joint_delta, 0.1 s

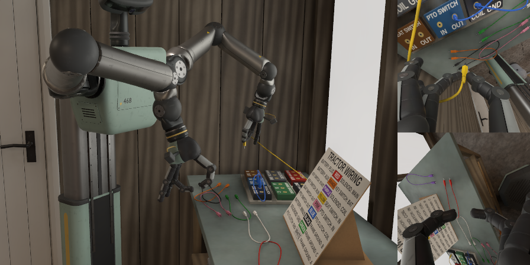R joints 107 40 -109 135 -71 -18 -14, 458 -129 235, 36 11 -93, -88 -28 -38, 22, tips 0 -21 129, 23 103 129, 0 19 130, -23 102 129. L joints 11 118 -45 105 -68 34 -173, 219 578 227, -26 -25 -93, 15 -97 21, 4, tips 0 12 144, 23 -78 145, 0 -9 146, -23 -84 143. Torso joints 858. Base. Camera 1090 -1051 606, -55 81 -19, 82 57 1

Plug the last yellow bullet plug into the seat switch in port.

R502500500503497500503501t500500500i500500500m500500500r500500500 L371531509446580496502496t500473484i500500500m500538473r500496497 B500500500
